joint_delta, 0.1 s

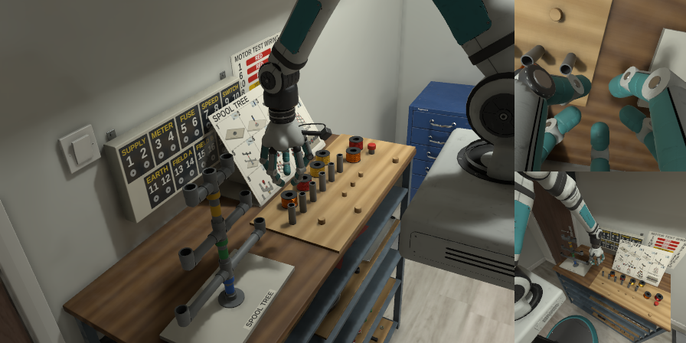R joints 8 29 117 0 34 -57, 518 -58 193, -1 0 -100, 65 76 0, 37, tips 0 -27 147, 25 -8 147, 16 21 147, -16 21 146, -25 -8 146. Torso joints 861. Base. Camera 12 757 767, 51 -70 -50, -84 -54 -10

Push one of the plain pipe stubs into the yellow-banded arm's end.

R534558458496479501499i500500500m500500500r500500500l500500500 B500500500
